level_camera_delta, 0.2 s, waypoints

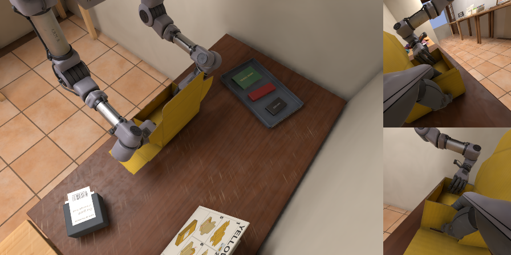R -156 948 511, -10 91 41, 71 -23 67, 0, tips 15 41 124, 21 54 125, 5 57 127, -12 56 121, -29 51 110. L -7 939 704, -23 97 11, 66 7 74, 10, tips 18 -48 122, 23 -73 125, 5 -73 124, -13 -73 121, -34 -73 109. Base. Camera 1769, 4 87 48, 100 -5 0

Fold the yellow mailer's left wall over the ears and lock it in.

R498503501502500501500t502510497i499494498m500493497r500498499l500500500 L501500500496499503490t504476486i499514496m500505498r500504499l500501500 B500500500
